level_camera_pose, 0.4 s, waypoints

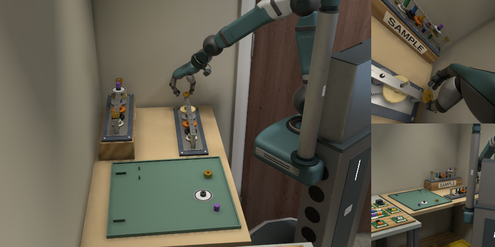R -7 749 1562, 3 99 16, -98 0 20, 33, tips 4 21 124, 24 69 125, 7 69 125. Base. Camera 1641, 0 49 87, 100 0 0
R498687641503599516402500520033t500500500i500500500m500500500 B500500500

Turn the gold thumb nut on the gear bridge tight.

R494687637503599516401500517026t514502501 B500500501
